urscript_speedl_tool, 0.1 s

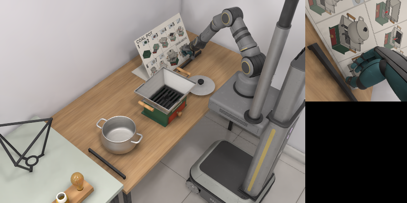R 223 1310 1673, 22 93 28, -78 0 63, 20, tips 13 23 104, 18 56 105, 4 56 105. Base. Camera 1396, 0 72 69, 100 0 0

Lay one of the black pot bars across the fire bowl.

speedl(in_tool([-0.061, 0.011, 0.071, 0.06, -0.04, 0.05]), a=5)
rq_move(190)
set_thumb([0.000, 0.000, 0.000])
set_index([0.000, 0.000, 0.000])
set_middle([0.000, 0.000, 0.000])
set_base([0.000, 0.000, 0.00])
